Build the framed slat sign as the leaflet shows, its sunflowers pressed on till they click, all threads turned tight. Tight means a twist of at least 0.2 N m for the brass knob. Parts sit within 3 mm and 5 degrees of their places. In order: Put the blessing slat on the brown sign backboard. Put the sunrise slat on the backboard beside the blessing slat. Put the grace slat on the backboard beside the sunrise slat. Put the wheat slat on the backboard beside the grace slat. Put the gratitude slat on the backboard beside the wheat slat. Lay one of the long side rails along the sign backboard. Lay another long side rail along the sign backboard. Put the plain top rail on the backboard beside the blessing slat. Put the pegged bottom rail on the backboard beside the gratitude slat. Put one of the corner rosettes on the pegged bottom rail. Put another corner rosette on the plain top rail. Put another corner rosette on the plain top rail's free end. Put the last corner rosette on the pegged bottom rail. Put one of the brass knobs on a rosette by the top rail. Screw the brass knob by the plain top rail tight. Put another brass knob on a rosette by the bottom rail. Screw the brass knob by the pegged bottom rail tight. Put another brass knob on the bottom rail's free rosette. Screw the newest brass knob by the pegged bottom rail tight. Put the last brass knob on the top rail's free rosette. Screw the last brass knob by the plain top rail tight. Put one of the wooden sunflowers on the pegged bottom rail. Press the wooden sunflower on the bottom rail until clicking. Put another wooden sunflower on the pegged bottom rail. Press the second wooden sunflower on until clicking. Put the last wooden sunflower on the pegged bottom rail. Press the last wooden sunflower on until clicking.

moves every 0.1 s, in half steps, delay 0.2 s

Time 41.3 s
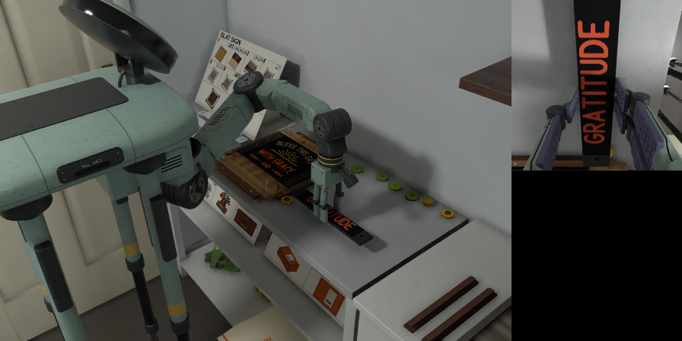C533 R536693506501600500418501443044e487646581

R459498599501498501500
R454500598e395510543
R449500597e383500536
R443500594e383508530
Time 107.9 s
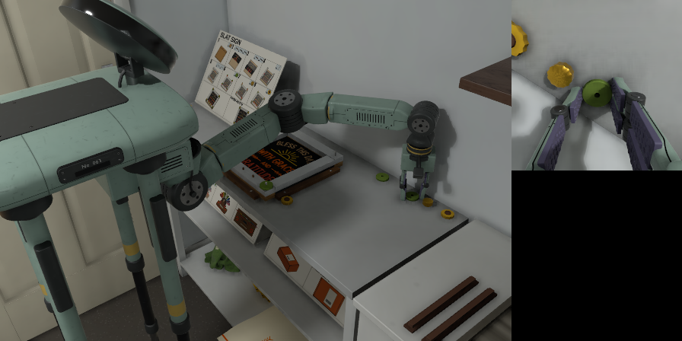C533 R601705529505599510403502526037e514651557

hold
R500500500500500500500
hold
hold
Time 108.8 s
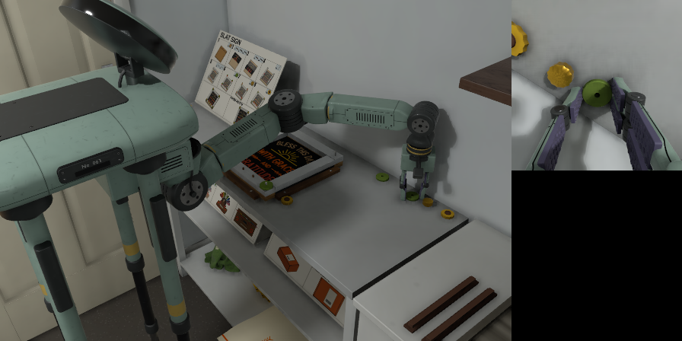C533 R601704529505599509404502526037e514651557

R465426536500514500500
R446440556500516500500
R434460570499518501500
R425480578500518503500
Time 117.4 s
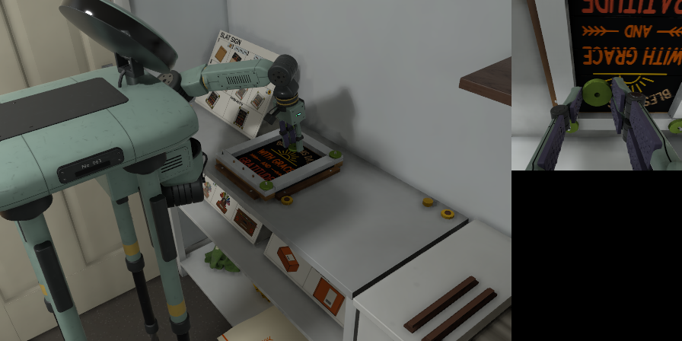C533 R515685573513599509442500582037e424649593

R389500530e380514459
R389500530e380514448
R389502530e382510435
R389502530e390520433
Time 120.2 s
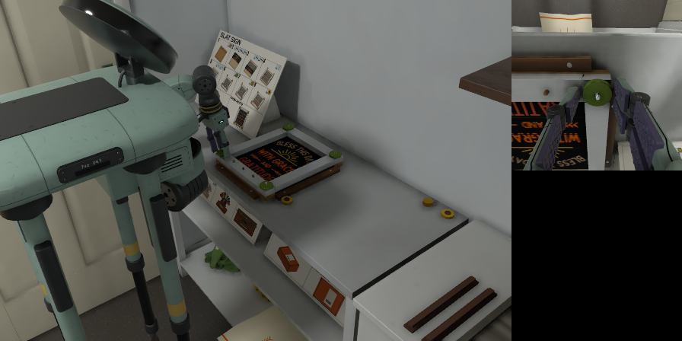C533 R464696586512599509442499582044e372663564

R460470527499478501500
R439486543499470501500e473490460
R432496559497464503500e473496462
R438500566497462503500e485474467
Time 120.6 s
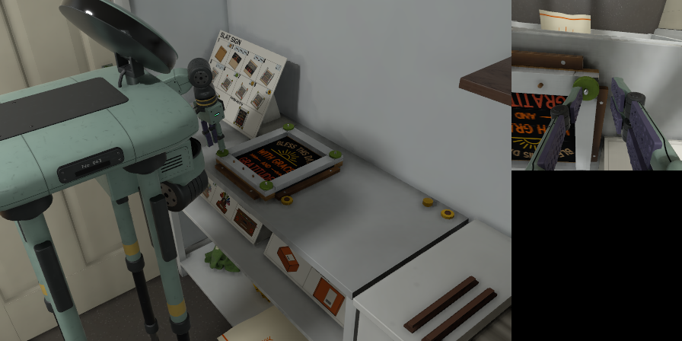C533 R456691591510599510432500573037e369660559

R445502576497462503500e492458471
R451502582498462504500e500460486
R456502585498462504500e510476505
R461504584497462503500
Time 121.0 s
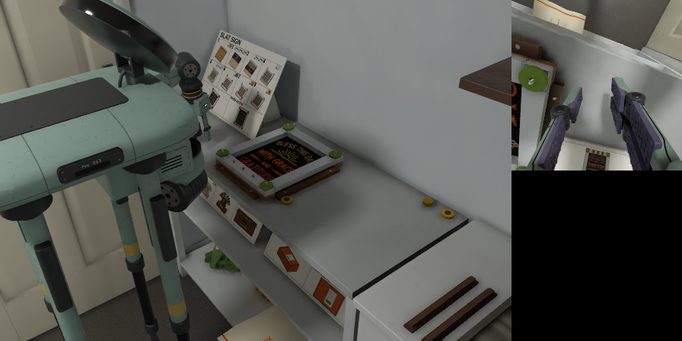C533 R444691605506599509415500552037e367654554

R463502584499462501500
R465502585499462501500
R466502587497462503500
R467502588497462503500
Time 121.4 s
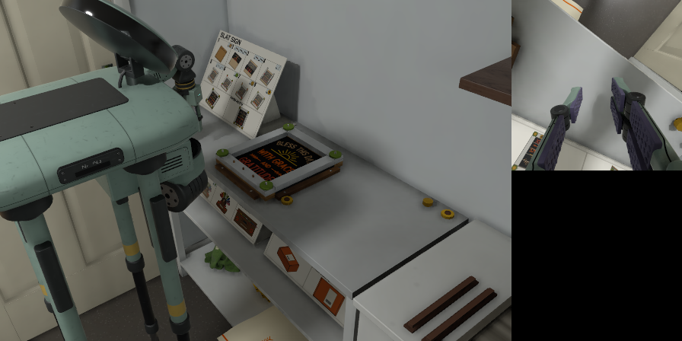C533 R436691623503600507404500528037e370652558

R469502590499462501500
R470504588499460501500
R470504588499462501500
R472502587499462501500
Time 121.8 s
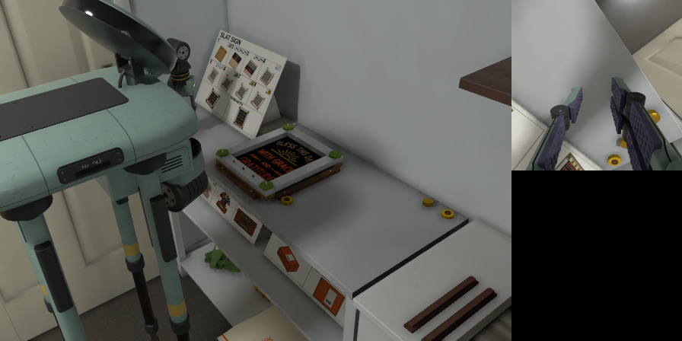C533 R428692640500600504400500500037e377651566

R472502590500462500500
R473504588500462500500
R473508588499462501500
R475514584497464500500
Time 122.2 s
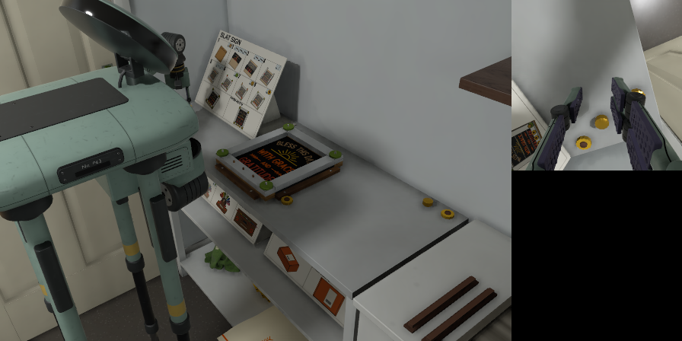C533 R422692658500600502404500473037e388651576

R479522572500468500500
R484526553500474500500
R493520528501484501500
R500510511
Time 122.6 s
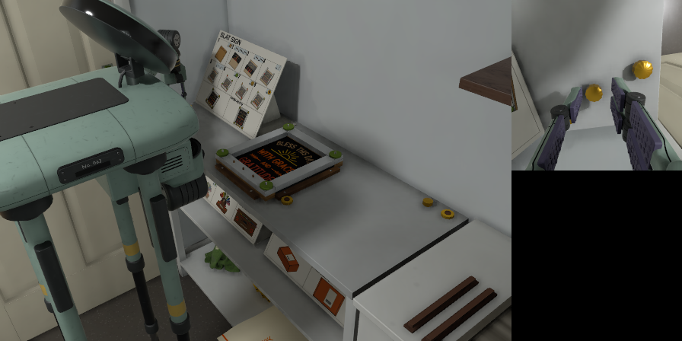C533 R417696672500600499412500452037e401654586

hold
hold
R504518502
R504534502
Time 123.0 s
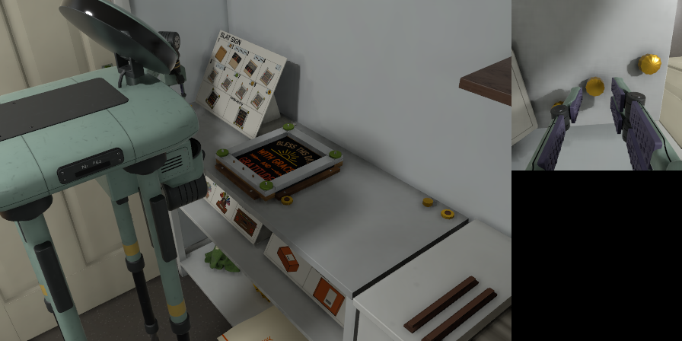C533 R416697674500600500414499450037e402654587

R504536502
R501526501
R500514500
hold
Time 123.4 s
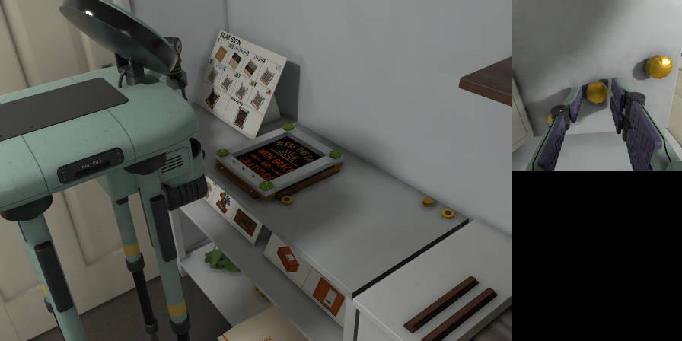C533 R417703674500600500414499450037e401657587

R500500500
R501500501500500500484
hold
R500500500
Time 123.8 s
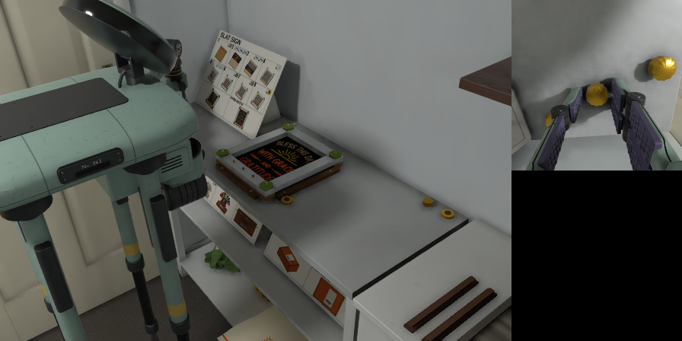C533 R417704674500600500414500450036e401658587

hold
hold
hold
hold
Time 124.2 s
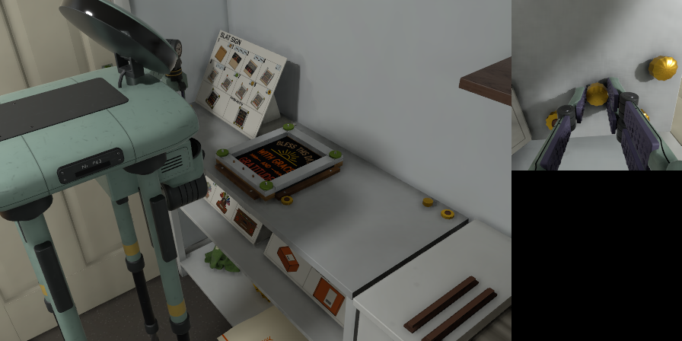C533 R417704674499600500414500450025e401658587

R500498500500500500490
hold
hold
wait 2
R501476499500496500500
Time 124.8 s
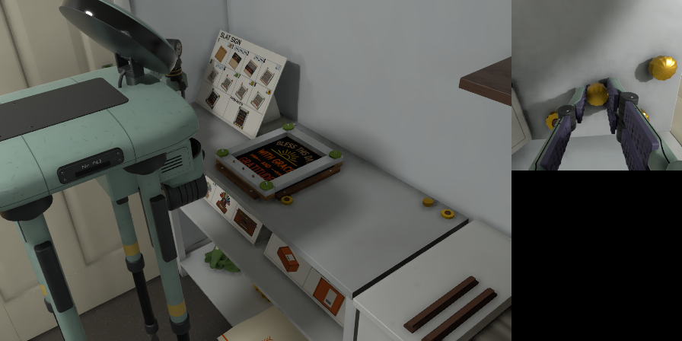C533 R417704674500600500414500450025e401658587

R504448493500490500500
R519424477500478500500
R534418457500468500500
R550432434500462500500
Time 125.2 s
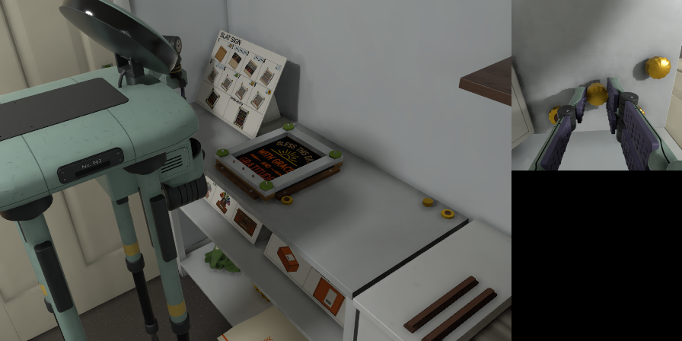C533 R418698673500600500416500446025e401653586

R564456416499460499500
R569480407499460499500
R574492406499460499500
R574498406497460500500
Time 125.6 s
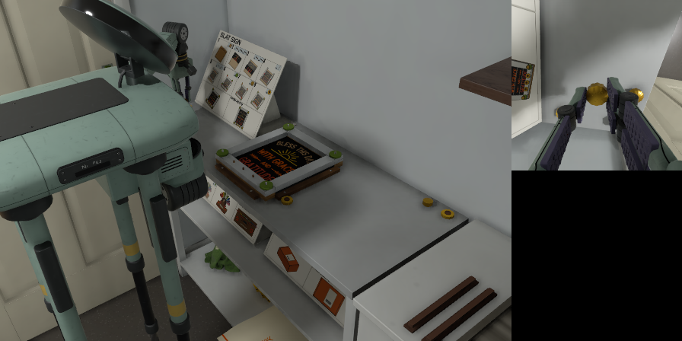C533 R429685660499600501433500425025e393646578

R577500403496460498500e480474472
R577500406497460497500
R576500409499462499500e493490490
R581502413499462499500e501506504
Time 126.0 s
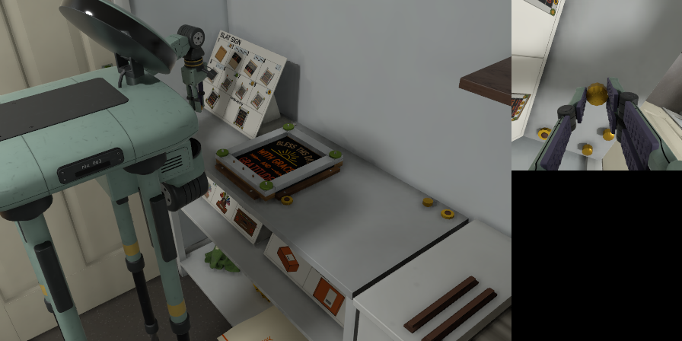C533 R445685641499600500457500410025e388641572

R586502416499460499500e511498509
R590502421497460497500e525498518
R594500425499462499500e536502527
R600502434497462500500e548500534
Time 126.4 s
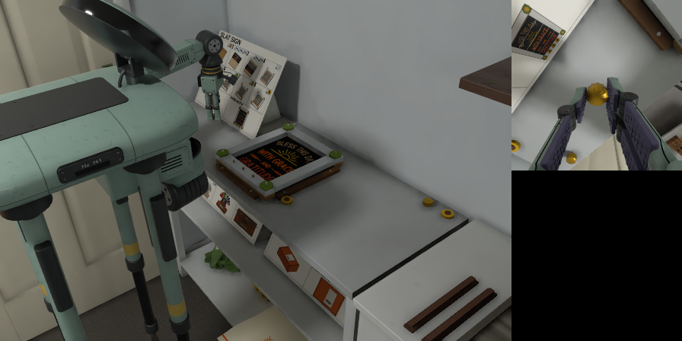C533 R462685623499600501484501401025e390640573

R606500447499460499500e564504544
R610500465499460499500e578500545
R615500482499460499500e592490540
R614500511500460500500
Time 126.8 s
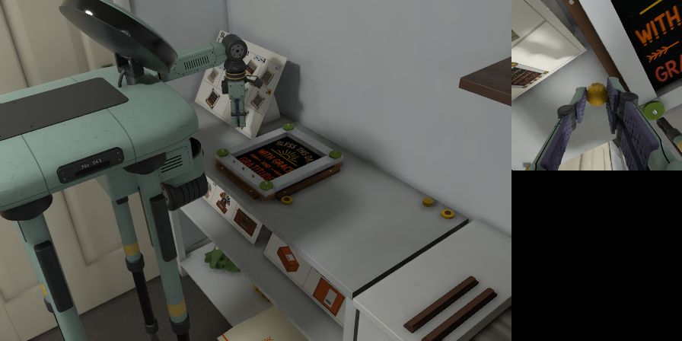C533 R483685611499600500512500401025e403640582

R611500533501462499500
R604504553501462499500
R593510558501464499500
R572520550503468497500
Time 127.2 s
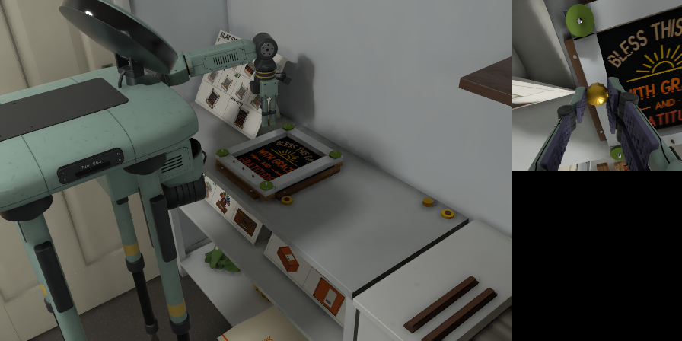C533 R506685615499600498538499408025e424638589

R548528537503476497500
R525522521503486497500
R508510509
hold
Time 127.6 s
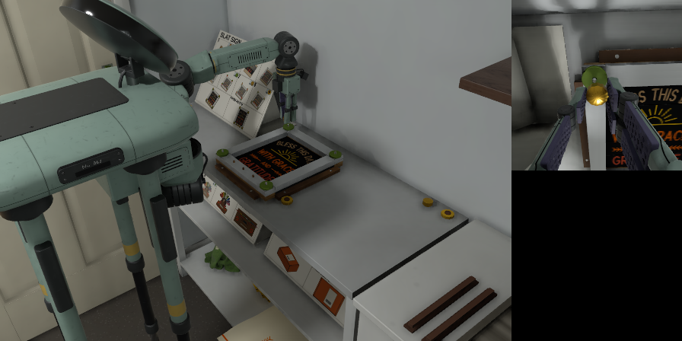C533 R519689624500600499556499417025e436640591

R497500500500500500500
hold
R497504503
R497510503
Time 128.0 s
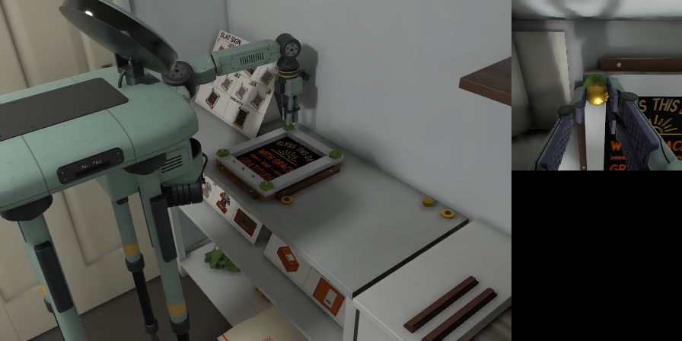C533 R520690624500600499557499418025e436640591

R497514503
R497514500
R500508500
hold
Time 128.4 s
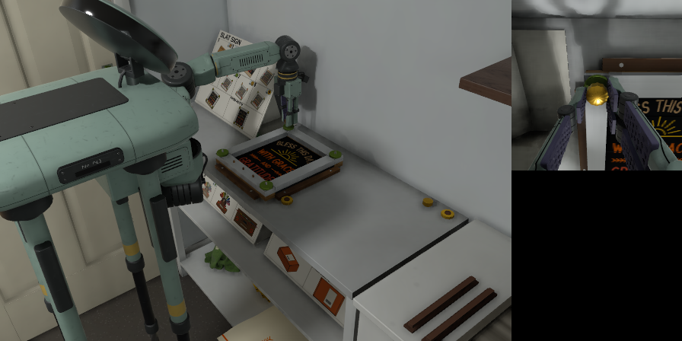C533 R519692625500600499557499418025e435641592

hold
R500500500
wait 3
R500500500500500500510
R500500500500500500505
hold
